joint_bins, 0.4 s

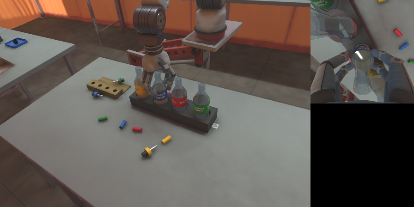R joints 81 36 95 0 49 34, 395 -585 105, 1 -1 -100, -41 -91 0, 40, tips 19 -27 146, 18 28 146, -18 28 146, -18 -28 146. Torso joints 372. Base. Camera 826 -1050 582, -53 53 -66, 77 62 -13

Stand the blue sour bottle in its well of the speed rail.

128 128 128 128 128 128 123 127 116 128 128 139 128 128 139 128 128 117 128 128 128 128 128
